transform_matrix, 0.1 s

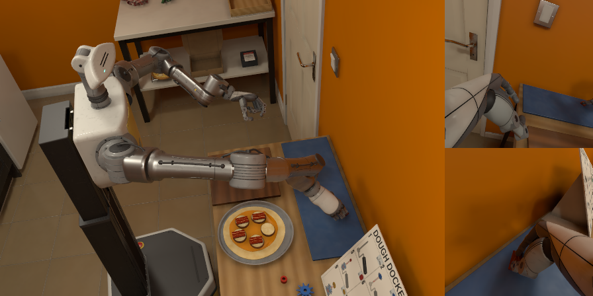R 783 -331 29, 47 16 -87, 30 -95 -2, 5, tips 16 35 134, 17 66 136, 7 47 80, -11 44 71. L 612 147 134, 16 -75 -64, -98 -21 0, 17, tips 16 -27 123, 18 -74 124, 7 -47 80, -11 -43 71. Base. Camera 295 -1196 1330, 8 71 -70, 97 -22 -12
right matrix: 0.828 0.301 0.473 0.783 0.253 -0.954 0.163 -0.331 0.500 -0.015 -0.866 0.029; gripper: 0.005; thumb: 0.016 0.035 0.134; index: 0.017 0.066 0.136; middle: 0.007 0.047 0.080; ring: -0.011 0.044 0.071
left matrix: 0.136 -0.978 0.158 0.612 -0.629 -0.209 -0.749 0.147 0.765 0.003 -0.644 0.134; gripper: 0.017; thumb: 0.016 -0.027 0.123; index: 0.018 -0.074 0.124; middle: 0.007 -0.047 0.080; ring: -0.011 -0.043 0.071
base: 0.000 0.000 0.000

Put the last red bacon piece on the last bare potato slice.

right matrix: 0.736 0.537 0.411 0.768 0.454 -0.843 0.287 -0.327 0.501 -0.025 -0.865 0.026
left matrix: 0.136 -0.978 0.158 0.612 -0.630 -0.209 -0.748 0.148 0.764 0.002 -0.645 0.134; index: 0.017 -0.074 0.124; middle: 0.006 -0.047 0.080
